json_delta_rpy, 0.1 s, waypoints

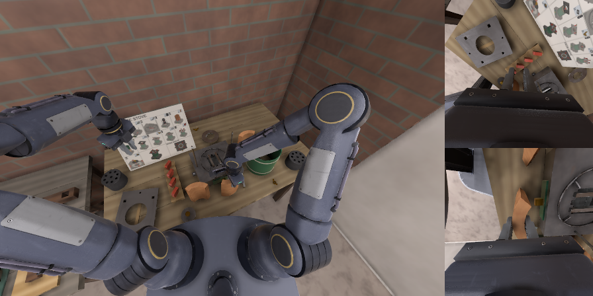R 335 -68 932, 0 -1 -100, 92 39 0, 25. L 424 345 1105, 0 0 -100, 92 -40 0, 19. Base. Camera 45 -4 1593, 60 -4 -80, -6 -100 0

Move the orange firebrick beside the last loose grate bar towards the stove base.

{"right": {"position": {"x": -0.1, "y": -0.7, "z": -1.2}, "rotation": {"roll": -0.1, "pitch": 0.1, "yaw": -0.6}, "grip": 0.41}, "left": {"position": {"x": -0.3, "y": -0.3, "z": -0.1}, "rotation": {"roll": 0.0, "pitch": 0.0, "yaw": -0.4}}, "base": {"forward": 0.2, "left": 0.4, "turn_left": 0.0}}
